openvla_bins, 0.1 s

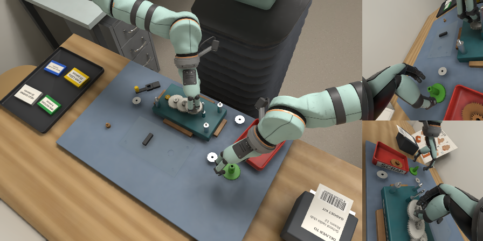R 37 -48 779, 8 52 85, 1 85 -52, 8, tips 13 28 104, 18 48 105, 3 49 105. L 129 108 691, 9 49 86, 92 -37 11, 49, tips 13 -8 104, 18 -69 105, 3 -70 105. Base. Camera 1558, -10 -49 -86

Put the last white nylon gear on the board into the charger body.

128 129 129 128 128 128 0 128 128 128 128 128 128 128 128 128 128 128 128 128 128 128 154 128 128 128 128 128 128 128 128 128 128 128 128
